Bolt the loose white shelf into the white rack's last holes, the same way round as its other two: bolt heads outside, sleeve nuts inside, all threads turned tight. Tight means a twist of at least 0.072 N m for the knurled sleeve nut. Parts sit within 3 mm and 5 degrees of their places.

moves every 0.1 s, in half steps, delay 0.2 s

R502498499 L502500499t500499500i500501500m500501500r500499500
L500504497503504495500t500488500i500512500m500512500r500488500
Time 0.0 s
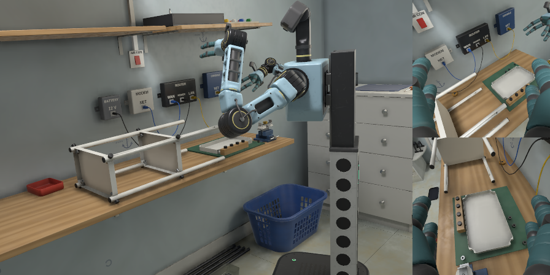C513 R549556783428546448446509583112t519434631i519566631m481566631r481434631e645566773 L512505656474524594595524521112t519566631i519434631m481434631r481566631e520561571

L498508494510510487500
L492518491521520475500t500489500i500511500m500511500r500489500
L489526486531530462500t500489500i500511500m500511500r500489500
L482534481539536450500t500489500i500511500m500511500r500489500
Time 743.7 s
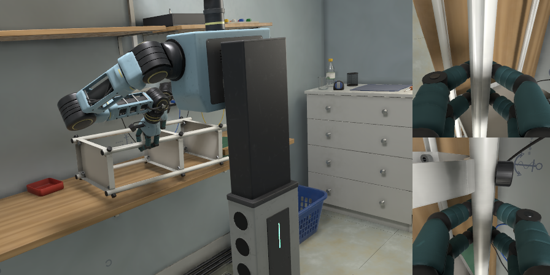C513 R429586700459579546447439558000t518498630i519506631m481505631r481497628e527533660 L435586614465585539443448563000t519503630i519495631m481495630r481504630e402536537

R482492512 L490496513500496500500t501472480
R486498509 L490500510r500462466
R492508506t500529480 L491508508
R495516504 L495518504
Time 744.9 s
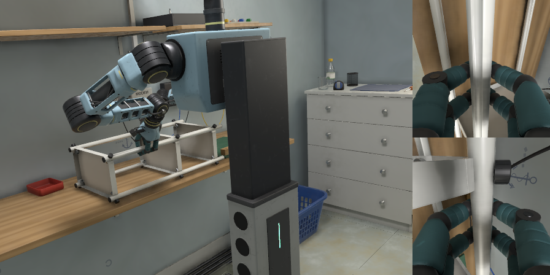C513 R423591704455577546446436555000t519497631i519506631m481505631r481497628e520534657 L432591619463585537440448561000t519503630i519495631m481496630r481504630e404538539

Rt500510496i500484492m500483491r500513493 Lt500491495i500517491m500516491r500486492
Rt500499500i500501500m500501500r500499500 Lt500501500i500499500m500499500r500501500
Rt500497500i500503500m500503500r500497501 Lt500503500i500497500m500497500r500503500
Rt500495499i500504499m500504499r500495500 Lt500504500i500495500m500495500r500504500
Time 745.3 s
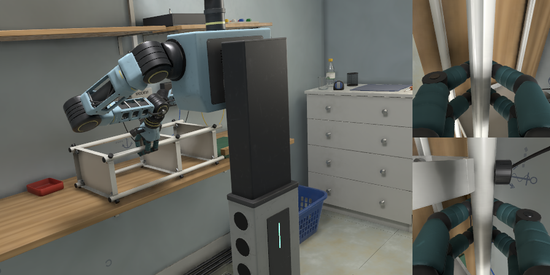C513 R423592704455577546446436555000t519496631i519507631m481507632r481496628e520534657 L432592619463585537440448561000t519505630i519494631m481495630r481506630e404538539

Rt500484500i500513500m500513499r500483502 L502500499t500514500i500486500m500486500r500514500
Rt500483500i500514500m500515499r500482502 Lt500516501i500485500m500484501r500515501
Ri500512500r500486502
Lt500507500m500493500r500507500
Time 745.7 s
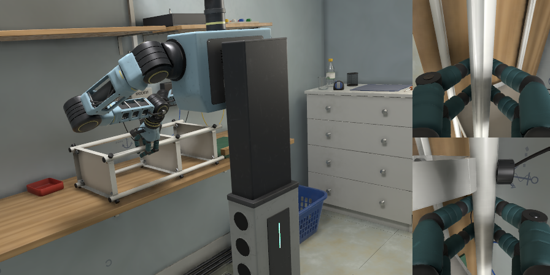C513 R423592704455577546446436555023t519480631i519520631m481520631r481481630e520534656 L432592619463585537440448561023t519519631i519480631m481481631r481519631e404538539

hold
Rt500499500 Lr500502500
Rr500499500 Li500499500m500499500
hold
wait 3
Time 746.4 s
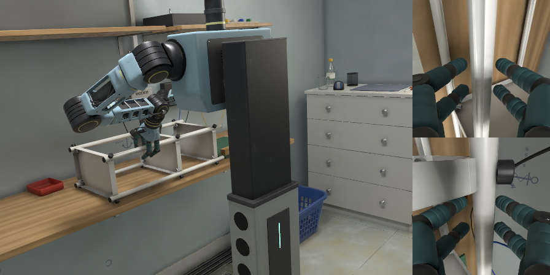C513 R423592704455577546446436555031t519476631i519524631m481524631r481476631e520534656 L432592619463585537440448561032t519524631i519476631m481476631r481524631e404538539

R503496497
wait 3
R509488492 L505488493
R515478487e520504509 L511474488
R525460477e538502518 L520456481
R534446469 L528438474
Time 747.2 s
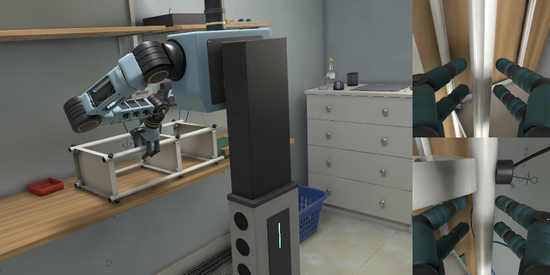C513 R423591704455577546446436555031t519476631i519524631m481524631r481476631e521534657 L432591619463585537440448561032t519524631i519476631m481476631r481524631e404538539

R542426460 L535418466e489478506
R549408455 L539398463e481450521
R552386450 L542378460500500500500e470414535
R553376448 L543368457e470384548
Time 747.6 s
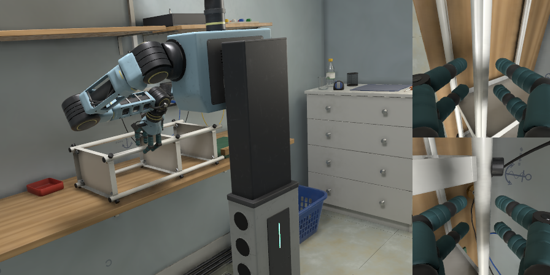C513 R428583699455577546447436555031t519476631i519524631m481524631r481476631e530533662 L436582615463585537440448561032t519524631i519476631m481476631r481524631e402535540

R549384452 L540378460e474376547
R541404461 L532400466e486388540
R527436473 L522434477e493422526
Le495454512
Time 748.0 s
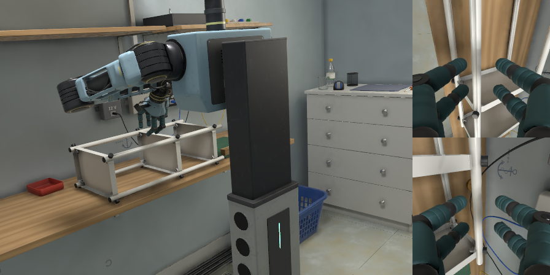C513 R436565692455576546447435555031t519476631i519524631m481524631r481476631e538528666 L442563609464585538440447560032t519524631i519476631m481476631r481524631e398518547

hold
hold
L500498497
hold
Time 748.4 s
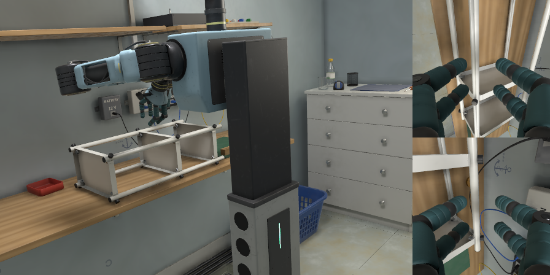C513 R438559689455577546446436555031t519476631i519524631m481524631r481476631e539527667 L444557607464585537440448561032t519524631i519476631m481476631r481524631e398512548

R503498497
hold
hold
hold
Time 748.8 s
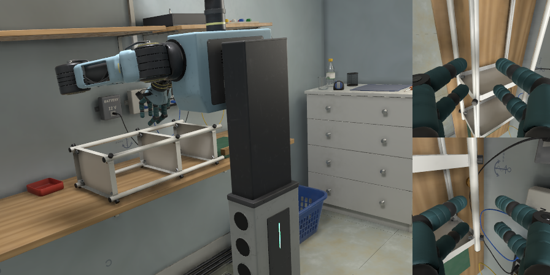C513 R438559689455577546446436555031t519476631i519524631m481524631r481476631e539527667 L444557607464585537440448561032t519524631i519476631m481476631r481524631e398512548

hold
hold
hold
hold
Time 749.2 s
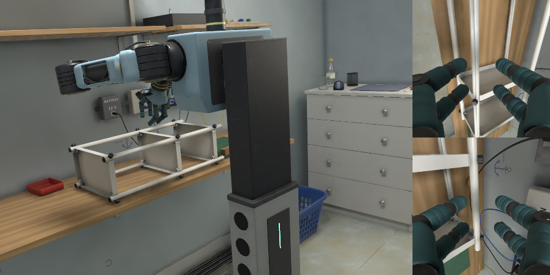C513 R438559689455577546446436555031t519476631i519524631m481524631r481476631e539527667 L444557607463585537440448561032t519524631i519476631m481476631r481524631e398512548

done
